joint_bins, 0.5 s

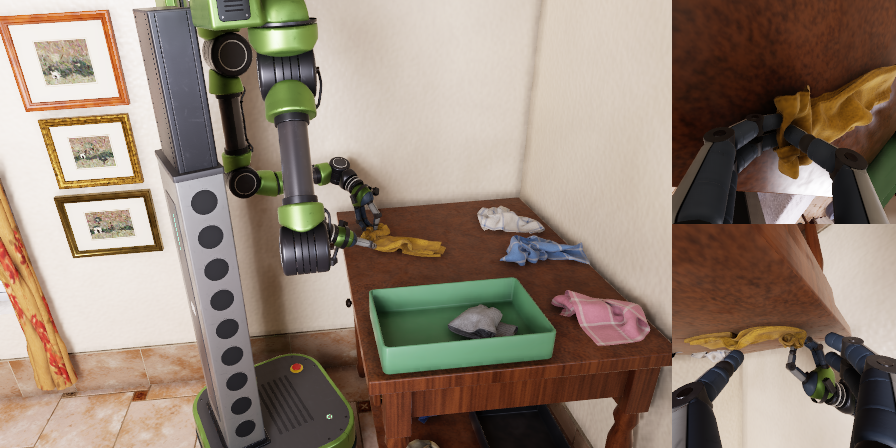R joints -69 -39 117 -67 -77 -16, 318 -63 824, 69 46 -56, -55 84 0, 89, tips 0 -54 145, 12 52 147, -12 53 146. L joints -1 -8 97 67 -77 95, 447 53 785, 10 -45 -89, 21 -86 46, 1, tips 0 8 140, 12 -9 143, -12 -10 143. Torso joints 629. Base. Camera -327 -1252 1542, 39 81 -43, 89 -46 -5

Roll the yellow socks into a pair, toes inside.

128 128 128 128 128 128 180 128 128 128 128 128 128 128 128 128 131 128 123 139 127 119 0 128 125 127 128 131 127 128 131 127 128 128 128 128
